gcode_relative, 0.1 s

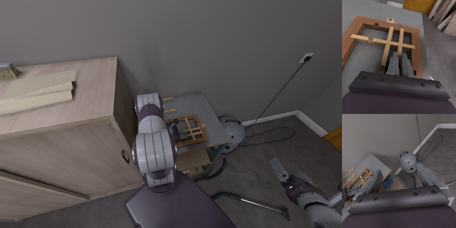R 421 -135 1016, 79 43 -45, 35 -90 -24, 94. L 343 300 823, 72 -40 -56, -49 -87 0, 11. Base. Head 47 49. Camera -7 57 1513, 45 48 -76, 73 -68 0

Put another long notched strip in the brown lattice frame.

T2 G91 G1 X0.0 Y0.0 Z0.0 A0.0 B0.0 C0.0 S0.3
